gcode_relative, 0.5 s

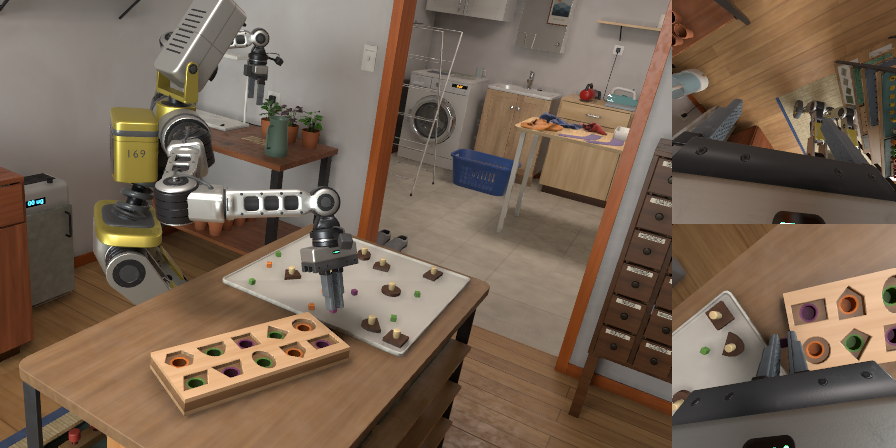R 269 -666 94, 10 -35 -93, -96 -28 0, 12. L 377 437 289, 0 0 -100, 0 -100 0, 110. Base. Camera -205 -1641 690, 39 84 -36, 92 -37 13

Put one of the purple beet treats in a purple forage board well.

T1 G91 G1 X-31.3 Y-40.7 Z-19.9 A0.0 B0.4 C-1.0 S0.0
